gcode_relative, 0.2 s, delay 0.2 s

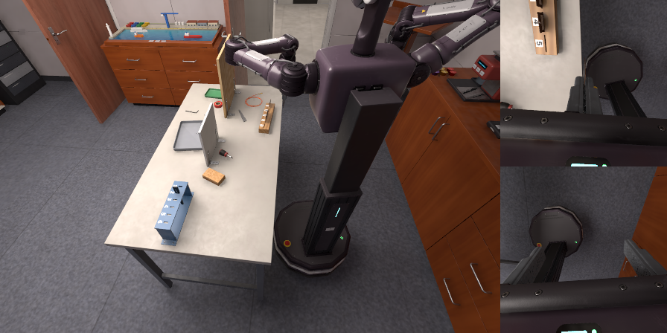R 327 -301 389, 0 0 -100, 0 -100 0, 110. L 428 170 261, -1 0 -100, -33 -94 0, 1. Base. Camera -735 440 1006, 67 -3 -75, -9 -100 -4

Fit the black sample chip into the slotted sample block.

T1 G91 G1 X-0.4 Y-0.6 Z0.0
T2 G91 G1 X-0.4 Y-0.6 Z0.2 A0.0 B0.0 C0.0 S0.4
M100 (base) 16.1 -1.3 -0.2
